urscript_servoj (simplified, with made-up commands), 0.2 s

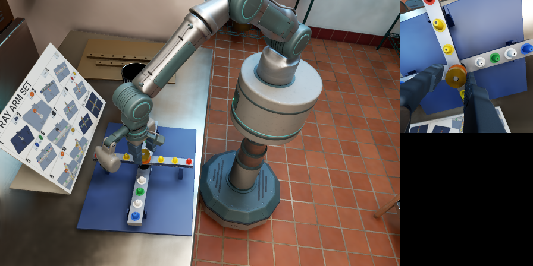R joints -50 50 75 0 55 77, 458 515 1004, 0 0 -100, 45 89 0, 47. Torso joints 280. Base. Camera 262 1022 1777, 3 -65 -76, -98 -15 10
servoj([-0.8796, 0.8696, 1.3114, -0.0039, 0.9568, 1.3443])
rq_move(121)
set_torso([0.280])
set_base([0.000, 0.000, 0.0000])

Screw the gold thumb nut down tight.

servoj([-0.8926, 0.8596, 1.3309, -0.0038, 0.9476, 0.8775])
set_base([0.000, 0.000, -0.0002])
